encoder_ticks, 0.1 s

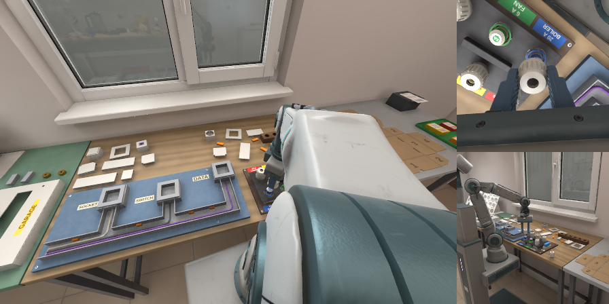R joints 39 -21 7 137 3 64 -71, 258 -114 109, 0 0 -100, -60 80 0, 32. Torso joints 355. Base. Camera 1 125 550, 68 -22 -70, -31 -95 0
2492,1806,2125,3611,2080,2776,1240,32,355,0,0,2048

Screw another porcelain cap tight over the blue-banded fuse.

2399,1806,2062,3616,2054,2772,956,0,355,0,0,2048
